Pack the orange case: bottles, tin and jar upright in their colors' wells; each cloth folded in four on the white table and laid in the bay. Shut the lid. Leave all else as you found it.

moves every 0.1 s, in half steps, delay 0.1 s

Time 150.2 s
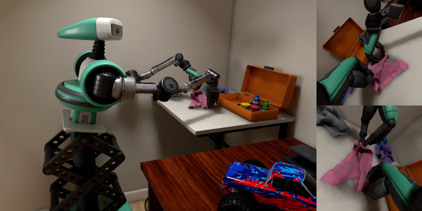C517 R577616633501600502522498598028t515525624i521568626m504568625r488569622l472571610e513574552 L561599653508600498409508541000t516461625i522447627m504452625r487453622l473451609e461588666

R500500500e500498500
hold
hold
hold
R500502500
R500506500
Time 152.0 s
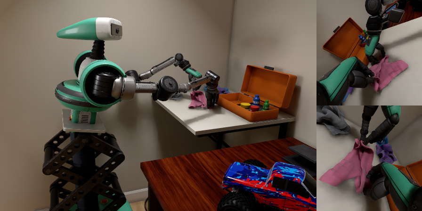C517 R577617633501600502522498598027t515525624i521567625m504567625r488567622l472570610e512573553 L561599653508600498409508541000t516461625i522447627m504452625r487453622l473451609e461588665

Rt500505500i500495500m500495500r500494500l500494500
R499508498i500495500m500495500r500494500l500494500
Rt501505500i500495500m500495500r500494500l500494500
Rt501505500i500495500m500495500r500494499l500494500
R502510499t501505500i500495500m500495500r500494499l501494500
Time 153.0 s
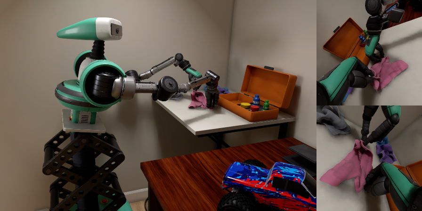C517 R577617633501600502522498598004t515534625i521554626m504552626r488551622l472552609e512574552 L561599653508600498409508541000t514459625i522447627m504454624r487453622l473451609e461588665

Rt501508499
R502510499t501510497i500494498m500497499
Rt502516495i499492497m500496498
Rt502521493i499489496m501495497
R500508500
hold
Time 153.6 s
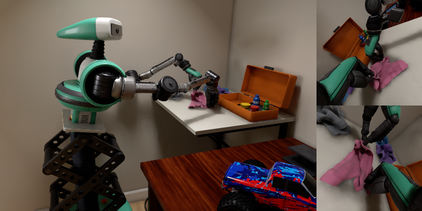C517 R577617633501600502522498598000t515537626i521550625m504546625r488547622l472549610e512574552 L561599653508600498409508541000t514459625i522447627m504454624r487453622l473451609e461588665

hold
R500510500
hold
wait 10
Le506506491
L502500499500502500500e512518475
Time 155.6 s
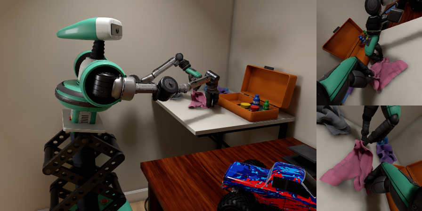C517 R577617633501600502522498598000t514539625i522550626m505545625r488547622l472549610e512574552 L561598653508600497409509541000t514458625i522447627m504454624r487453622l473451609e466594654

Le510504482
hold
hold
hold
R499502498502500499500 L500498500
R498494497501500497500 L498496501502500499500e497498509
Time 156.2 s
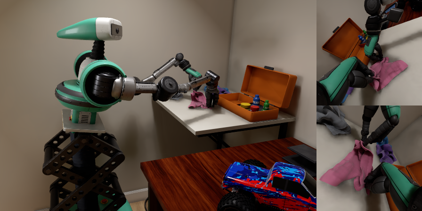C517 R577617633501600502522498598000t514539625i523550626m505545625r488547622l472549610e512574552 L561599653508600498409508541000t514458625i522447627m504454624r487453622l473451609e467595651

R496482493501502494500 L497494499504500499500e494498516
R492468491503502491500 L496490498506500498500e493498514
R487458484505502490500 L492484495507500496500e492500513
R485450481504502488500 L491480494507500493500e488502515
R482452476504502488500 L488478493507500493500e486502519
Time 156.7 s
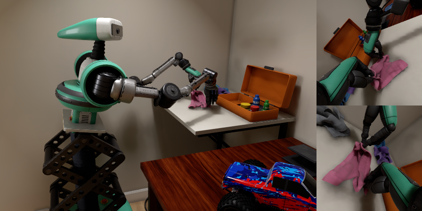C517 R576611631508600504523494597000t514539625i523550626m505546625r488547622l472549610e515580543 L560597653510599502410508542000t514458625i522447627m504454624r487453622l473451609e465595654

R481452472505502490500 L487476492505502492500e488504515
R482454469506502491500 L486472490503502491500
R483456466505502492500 L486472485505502490500
R483454463503502491500 L486470483505502490500
R482454462503504491500 L486470483503504491500
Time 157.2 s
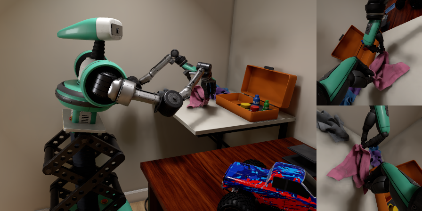C517 R571598623518598509524487596000t514540625i523550626m505546625r488547622l472549610e517585530 L557590650518598507411514543000t514458625i522447627m504454624r487453622l473451609e462596657

R480456463503504491500 L485468484503504491500
R480456465505502490500 L485468484505502490500
R480454470505502490500 L485466484504502488500
R479454471505502490500 L484466482506502487500
R480452473506502487500 L481462482506502484500
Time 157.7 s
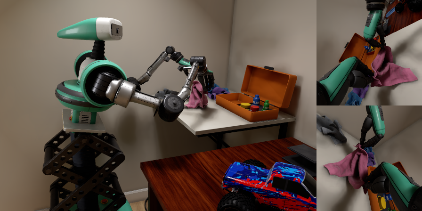C517 R566585613529595513525480595000t514540625i523550626m505546625r488547622l472549610e518587517 L553580645530595511414522547000t514458625i522447627m504453624r487453622l473451609e460598658

R479452475508502483500 L479458483506500484500
R479450475508504483500 L479454483506500484500
R479450475508504483500 L479452483507500481500
R479450478508502483500 L481452482507500481500
R477450479508502483500 L479454483507500481500
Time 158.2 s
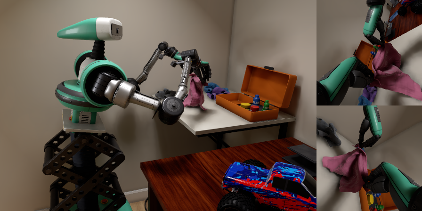C517 R561571606544588519524469592000t514541625i523550626m505545624r488547622l472549610e517587510 L548568640545588516419533549000t514458625i522447627m504453624r487453622l473451609e459599659

R479448478510504482500 L479454483507500481500
R478450481508504483500 L480456484507500481500
R483458485506502484500 L482462488506500484500
R486464490506502487500 L487470492505500490500
R490476492 L491478494503500493500
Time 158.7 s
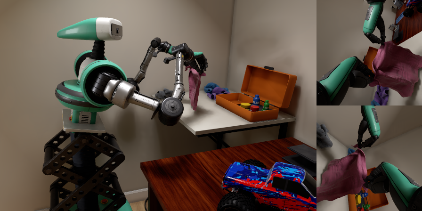C517 R556559602557579523521459589000t514541625i523550626m505545624r488547622l472549610e517586506 L544557637558579521425542551000t514458625i522447627m504453624r487453622l473451609e459599659

R494486494502500496500 L495486496501500494500
R496494498
L500498500
hold
hold
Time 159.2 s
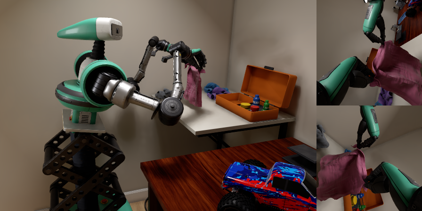C517 R555556601560576525519456588000t514541625i523550626m505545624r488547622l472549610e517585505 L543554636561576522426544551000t514458625i522447627m504453624r487453622l473451609e459598660

hold
hold
hold
hold
hold
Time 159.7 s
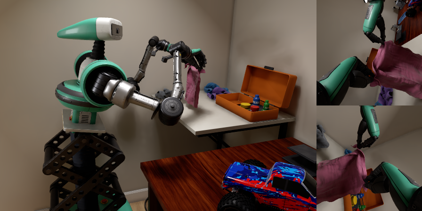C517 R555556601560576525519456588000t514541625i523550626m505545624r488547622l472549610e517585505 L543554636561576522426544551000t514458625i522447627m504453624r487453622l473451609e459598660

hold
hold
hold
hold
hold
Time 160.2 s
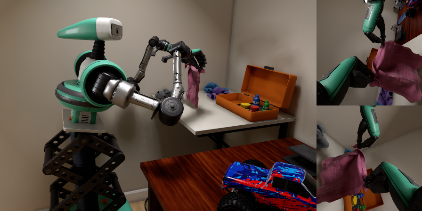C517 R555556601560576525519456588000t514541625i523550626m505545624r488547622l472549610e517585505 L543554636561576522426544551000t514458625i522447627m504453624r487453622l473451609e459598660

hold
hold
hold
hold
hold
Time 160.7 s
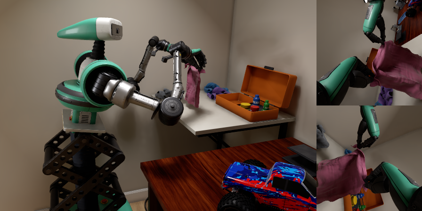C517 R555556601560576525519456588000t514541625i523550626m505545624r488547622l472549610e517585505 L543554636561576522426544551000t514458625i522447627m504453624r487453622l473451609e459598660

hold
hold
hold
hold
hold
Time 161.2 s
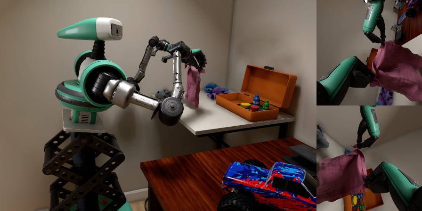C517 R555556601560576525519456588000t514541625i523550626m505545624r488547622l472549610e517585505 L543554636561576522426544551000t514458625i522447627m504453624r487453622l473451609e459598660

hold
hold
hold
hold
hold
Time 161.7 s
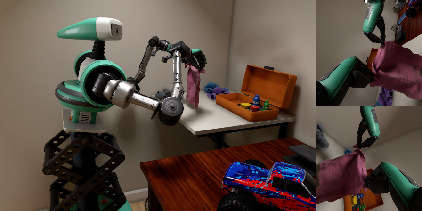C517 R555556601560576525519456588000t514541625i523550626m505545624r488547622l472549610e517585505 L543554636561576522426544551000t514458625i522447627m504453624r487453622l473451609e459598660

hold
hold
hold
hold
R494502499 L493502497
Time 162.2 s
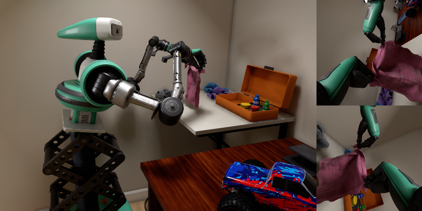C517 R555556601560576525519456588000t514541625i523550626m505545624r488547622l472549610e517585505 L543554636561576522426544551000t514458625i522447627m504453624r487453622l473451609e459598660

R490506495 L487508494
R484510494498502501500 L481512493501500502500
R480512492 L478516493
R477518491499500503500 L477522491499500503500
R478522493 L478528493
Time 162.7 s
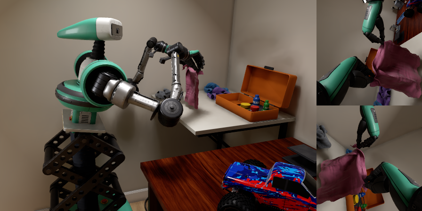C517 R552558599560577524520457588000t514541625i523550626m505545624r488547622l472549610e516586503 L539557634560577522426543552000t514458625i522447627m504453624r487453622l473451609e457601660

R487526494498500504500 L487532494499500506500
R496528498497500507500 L496532498499500506500
R507530503498500508500 L507532503497500507500
R516532506497500509500 L516534506497500509500
R523534509495500508500 L523534509497500509500e499508491
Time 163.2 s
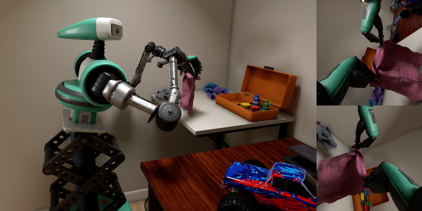C517 R550566599555580523522459589000t514541625i523550626m505545624r488547622l472549610e514590501 L537566634556580521424540551000t514458625i522447627m504453624r487453622l473451609e453606660

R528534510497500507500 L527534511497500507500e501508490
R528534510497500507500 L527532511497500507500
R527532509497500507500 L528530510497500507500
R527528509497500507500 L527528509499500506500
R525528510499500506500 L525528510499500506500
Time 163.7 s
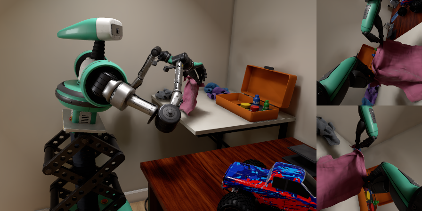C517 R557575601550585520525464590000t514541625i523550626m505545624r488547622l472549610e514592503 L545575636550584519421536550000t514458625i522447627m504453624r487453622l473451609e453607658

R525528510499500503500 L525528510498500504500
R528530510498500504500 L528528510498500504500
R528528510 L528528510
R528526510499500503500 L528526510499500503500
R528526510499500506500 L528526510498500504500
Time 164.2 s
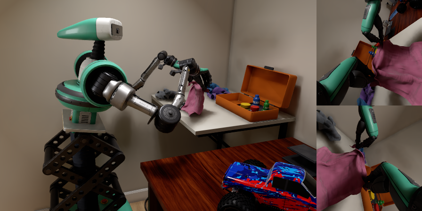C517 R564582604546587519526466590000t514541625i523550626m505545624r488547622l472549610e514593505 L551582639547586517420534549000t514458625i522447627m504453624r487453622l473451609e453607657

R529526512 L529524512498500504500
R531526511498500504500 L529526512498500504500
R530526509 L529526512499500506500
R528524510499500503500 L528526510
R528524510499500503500 L528526510499500503500
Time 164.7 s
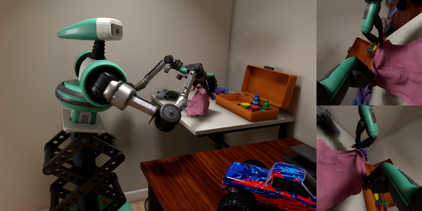C517 R573590607543589518527469591000t514541625i523550626m505545624r488547622l472549610e514594510 L560590642543589516418531549000t514458625i522447627m504453624r487453622l473451609e456606656

R528524510499502503500 L528526510
R529524512499502503500 L529524512498500501500
R531526511 L529524512
R528524510 L528524510501500502500
R530524509498500501500 L528524510501500502500e510486501
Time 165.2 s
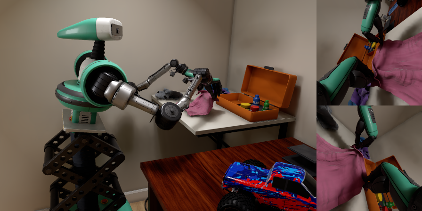C517 R580597610540590517529470591000t514541625i523550626m505545624r488547622l472549610e515593514 L567597645541590515418530549000t514458625i522447627m504453624r487453622l473451609e458604655

R531524511 L529524512e507482510
R529524512 L529524515498498501500e510482508
R527524511501500502500 L528524513
R524520508 L524518508
R520514506500500500500 L520514506500500500500e508486502
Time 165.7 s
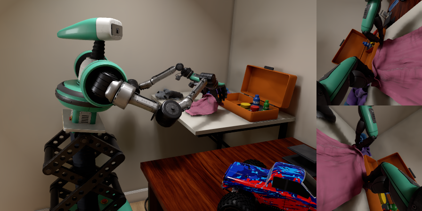C517 R588603613539591516529471591000t514541625i523550626m505545624r488547622l472549610e515593520 L575604648539591515417528548000t514458625i522447627m504453624r487453622l473451609e461600655

R512510504 L513508506e505484508
R507504503 L506504506e502488511
R504502502500500500500 L503502501500500500500
L502500499
hold
